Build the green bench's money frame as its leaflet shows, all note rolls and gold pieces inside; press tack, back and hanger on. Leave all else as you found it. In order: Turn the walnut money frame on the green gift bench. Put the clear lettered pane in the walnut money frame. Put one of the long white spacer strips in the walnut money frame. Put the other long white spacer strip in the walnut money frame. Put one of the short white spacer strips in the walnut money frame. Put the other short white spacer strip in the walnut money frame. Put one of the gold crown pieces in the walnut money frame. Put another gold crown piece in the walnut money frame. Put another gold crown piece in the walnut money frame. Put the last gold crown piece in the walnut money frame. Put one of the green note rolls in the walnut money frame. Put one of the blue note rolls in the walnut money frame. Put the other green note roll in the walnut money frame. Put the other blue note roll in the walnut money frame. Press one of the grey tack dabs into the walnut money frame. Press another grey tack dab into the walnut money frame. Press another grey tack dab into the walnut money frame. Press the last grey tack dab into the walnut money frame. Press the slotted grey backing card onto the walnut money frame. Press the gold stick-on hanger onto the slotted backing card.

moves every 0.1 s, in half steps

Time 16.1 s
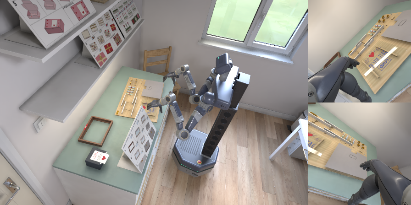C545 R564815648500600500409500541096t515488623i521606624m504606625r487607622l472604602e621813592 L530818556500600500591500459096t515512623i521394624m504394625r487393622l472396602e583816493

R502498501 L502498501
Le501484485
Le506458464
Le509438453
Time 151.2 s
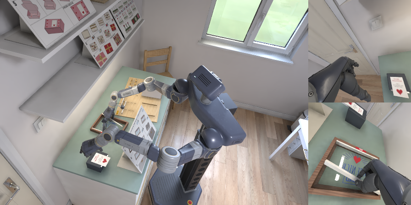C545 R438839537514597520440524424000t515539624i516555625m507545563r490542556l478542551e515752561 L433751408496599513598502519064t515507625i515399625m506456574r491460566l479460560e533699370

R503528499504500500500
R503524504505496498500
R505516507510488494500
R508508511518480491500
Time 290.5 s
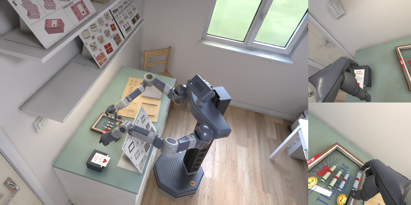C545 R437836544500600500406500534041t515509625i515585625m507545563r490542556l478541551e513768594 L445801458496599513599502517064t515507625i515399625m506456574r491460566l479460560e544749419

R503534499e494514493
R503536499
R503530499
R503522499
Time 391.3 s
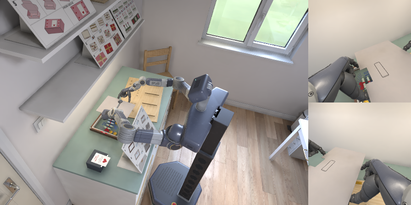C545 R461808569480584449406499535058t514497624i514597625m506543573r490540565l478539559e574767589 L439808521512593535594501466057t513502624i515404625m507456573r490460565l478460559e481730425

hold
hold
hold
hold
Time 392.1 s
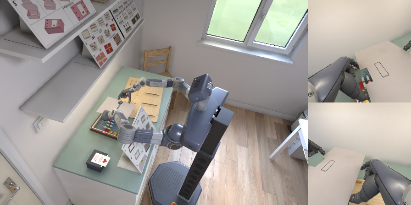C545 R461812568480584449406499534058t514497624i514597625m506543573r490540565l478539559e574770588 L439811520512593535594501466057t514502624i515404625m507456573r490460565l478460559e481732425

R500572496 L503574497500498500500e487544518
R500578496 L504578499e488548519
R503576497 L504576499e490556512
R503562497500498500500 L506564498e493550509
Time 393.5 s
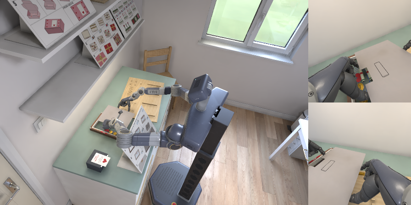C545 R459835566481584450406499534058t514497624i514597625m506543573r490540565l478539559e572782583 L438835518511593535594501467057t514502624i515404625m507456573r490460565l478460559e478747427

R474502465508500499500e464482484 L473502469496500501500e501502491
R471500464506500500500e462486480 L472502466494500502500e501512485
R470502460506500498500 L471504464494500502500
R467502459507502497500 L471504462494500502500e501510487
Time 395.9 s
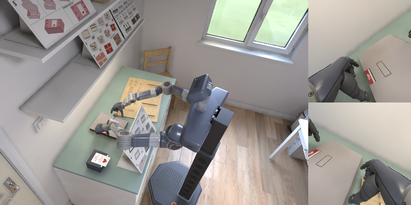C545 R447837553492598482406499534062t515494624i515599625m506543574r490540566l478539560e551766570 L424837502501600508594501467062t515506624i515401625m506456574r490460566l479461560e478748426

R502498499
hold
hold
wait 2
R500504504504500499500t500501500i500499500 L504504499502502499500t500499500i500501500
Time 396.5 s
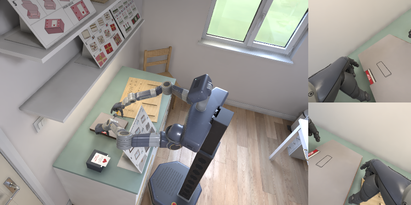C545 R447837553492598482406499534062t515494624i515599625m506543574r490540566l478539560e550766570 L424837502501600508594501467062t515506624i515401625m506456574r490460566l479461560e478748426

R493508511507500497500t500502500 L504508499504502499500
R490512512509502496500t500507501i500494501m500500499l501500499 L502512499506502498500t500494501i500506501
R490512514509502496500t500502500i500499500m500500501l501500500 L502514499506502498500t500499500i500501500
R497514508i500499500m500500501 L504514499t500494501i500505501
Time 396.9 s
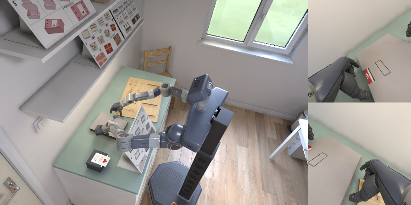C545 R444840556495599488406499535056t515498624i515595626m506543574r490540566l479539559e547768566 L424840502503599512594501465057t515502625i515405626m506456574r490460566l479461560e478751424

R503512503m500500501 L504512499t500501500i500499500
R504512500 L504512500
R503510501 L504512500e498504511
R502506495 L504506505e500504511
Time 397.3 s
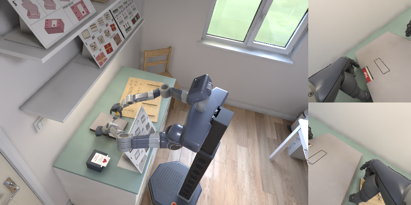C545 R444843556495599488406499535057t515497624i515596625m506543575r490540566l479539559e547770564 L425843502503599512594501465057t515503625i515404626m506456574r490460566l479461560e478753425

R501500491 L505500509e499502513
R500498489 L508498510e497502514
R500500489 L508500510
R500498489 L507498512t500495501i500505501m500500499r500500499l500500499
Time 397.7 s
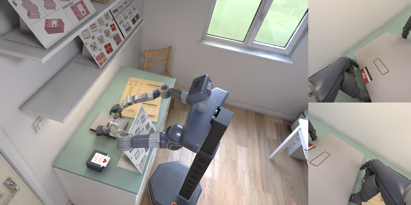C545 R443843554495599488406499535058t515497624i515596625m506543575r490540566l479539559e546770563 L425843504503599512594501465057t514503625i515404626m506456574r490460566l479461560e478753427

R499494492 L507496512t501490501i501510501m501500497r500500497l500500497
R502496493 Lt502488501i501512501l501500497
R502498495 L506498504t502490501m500500497r500500497
R506498504t502500501i501501500 L503498497t502495500i501504500m500500497r500500497l501499497
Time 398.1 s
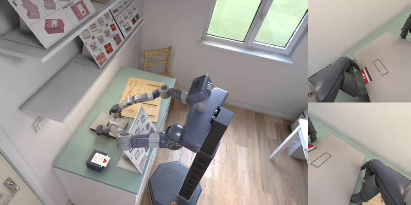C545 R443843553495599489406499535058t513497624i514596625m506543575r490540566l479539559e546770562 L425843504503599511594501466042t513492626i514414627m506456570r490460562l479461556e477753427

R509496512t503500501 L500498489t502501500i501499500m500500497
R508490510 L501490491t501505500i500495500m500500497r500500497
R506482504t500501500e501486502 L502482495t500511499i500489499m500500505r500500503l500500503
R504478500 L504478499
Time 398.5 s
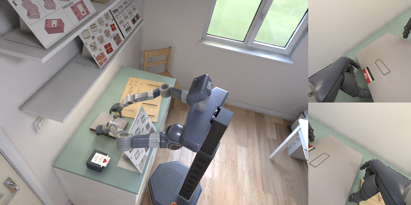C545 R444841555495599488406499535058t515497625i515596625m506543575r490540566l479539559e546769564 L425841503503599512594501465051t515498625i515407626m506457571r490460562l479460556e478752425

R504478500 L502480499m500500506
L502488499r500500502l500500502
R504494500 Lr500500502l500500502
Lr500500502
hold
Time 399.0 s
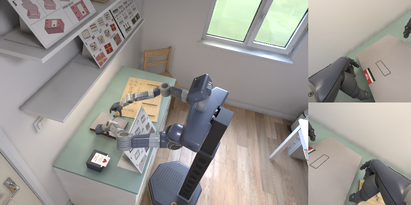C545 R444839555495599488406499535057t515498625i515596625m506543575r490540566l479539559e547767565 L425839503503599512594501465057t515502625i515404626m506457575r490460566l478460559e478750425

hold
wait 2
R500498494 L505498509
R497500486 L508498516
R497500480 L511500524
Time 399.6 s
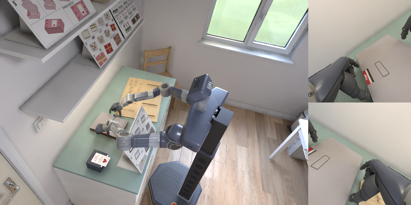C545 R443839553495599488406499535057t515498625i515596625m506543575r490540566l479539559e546767564 L425839505503599512594501465057t515502625i515404626m506457575r490460566l478460559e478750426

R495500482 L511502524
R498506490 L508506514
R502510495 L504508505
R504510499 L504510500
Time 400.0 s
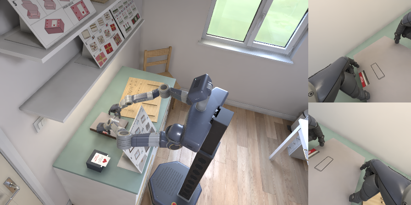C545 R442840551495599488406499535058t515497625i515596625m506543575r490540566l479539559e545768561 L426840508503599512594501465057t515502625i515404626m506457575r490460566l478460559e477752429

R504512500 L504512500
R504516500 L504516500
R504520500 L504520499t501501500
R504524499 L504524499e500510506
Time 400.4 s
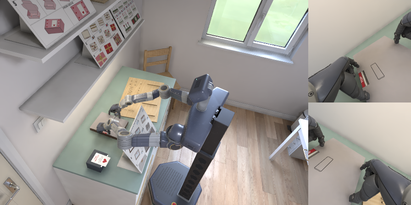C545 R442840551495599488406499535058t515497624i515596625m506543575r490540566l479539559e544769560 L426840508504599512594501465057t514502625i515404626m506457575r490460566l478460559e477753429

R506526498 L504526499
Lt502500500
R504528500 L506526498
Ri500499500
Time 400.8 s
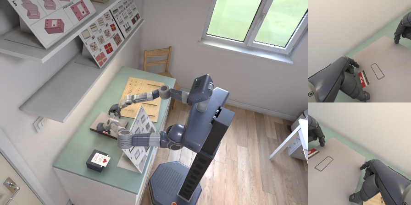C545 R442840551496599488406500535058t515497624i515597625m506543575r490540566l479539559e544769559 L426840508504599511594500465058t514503624i515404626m506457575r490460566l478460559e477752430

Lt503500500
Rt501500500 L504526499
hold
R504526500 Lt503500500
R504520500i499499500 L506520498
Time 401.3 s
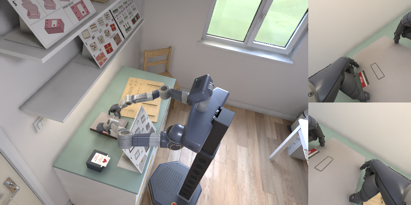C545 R442840551496599488406500535058t515497624i515597625m506543575r490540566l479539559e544769559 L426840508504599511594500465058t514503624i515404626m506457575r490460566l478460559e477752430

R506514500 L506514498
R506506500 L506504498i499500499
R507498502t501499500i500498501 L505498496t503500500
R511496517 L499496481t503501500
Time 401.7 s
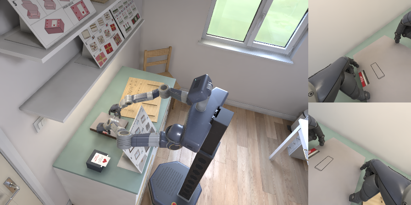C545 R442840551496599488406500535057t516498624i515596626m506543575r490540566l479539559e545769561 L426840508504599511594500465057t516502624i514404625m506457575r490460566l478460559e477752429

R517498532 L494496466
R516500524t499500500i500499500 L495500474i501500501e503498484
R509502507i500501499 L499502492t499500500e499502503
R503502501501500502500 L502502499t498500500e499500509
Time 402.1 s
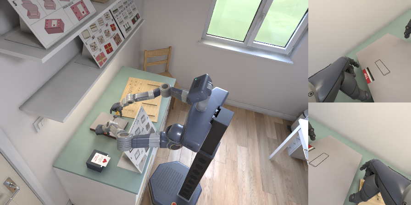C545 R444841556495599488406499535057t515497624i515595625m506543575r490540566l479539559e547769565 L425840503503599512594501465058t517503624i515403625m506457575r490460566l478460559e478751425

Le498504507
hold
hold
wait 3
R503500497
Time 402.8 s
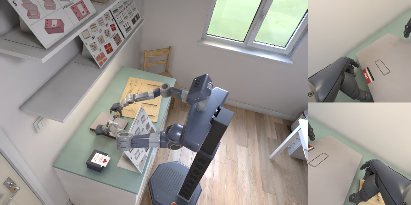C545 R444841556494599489406499535058t515497624i515596625m506543575r490540566l479539559e547769565 L425841503503599512594501465058t516503624i515404626m506457575r490460566l478460559e478751425

R504500494 L504502500
R503502492 L504504500
R502502493500498500500 L504504500
R502502493 L503502503
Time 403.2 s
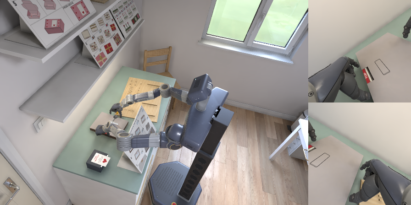C545 R444841554494599489406499534058t515497624i515596625m506543575r490540566l479539559e547769564 L425841503503599512594501465058t516503624i515404626m506457575r490460566l478460559e478752426

R501500491 L505500507
R501498491 L507498508
R502498493 L507498508
R500498494500500500500t501500500 L503498507
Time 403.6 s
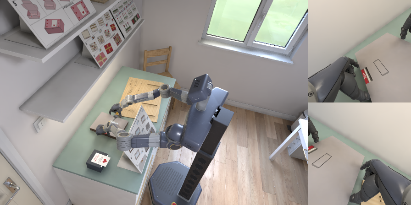C545 R443841553495599489406499534058t513497624i514596625m506543575r490540566l479539559e546769563 L426842504503599512594501465058t514503624i515403626m506457575r490460566l478460559e478752426

R499498496t502500500i501500501 L500498506
R497498499 L498498507
R497500499t503500500 L498498507
Ri502500500 Lt503500501
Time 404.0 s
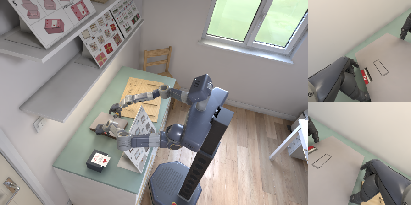C545 R442841554495599489406499534058t513497624i514596626m506543575r490540566l479539559e545770562 L424842505503599511594501466058t513503624i514404626m506457575r490460566l478460559e477752427

Rt504500501 L503498503t503499501
R505498502 L501498497
R507498508 L499498492t504499500i501500499
R507494506t503501500 L499492492t503499500
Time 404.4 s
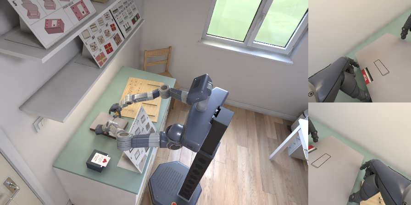C545 R442841554495599489406499534058t516497625i516596626m506543575r490540566l479539559e546770562 L424842504503599512594501465058t515503625i515404626m506457575r490460566l478460559e478753427

R505488502t500502500i500497500m500500499 L500486496
R504484500t499506501i500492501m500500497r500500498l500500498 L504484499t499500500
R504484500t498499500i499501500m500500499r500500501l500499500 L504486499i499500501
Rt499498499m500500501r500500501l500500501 Lt498501500
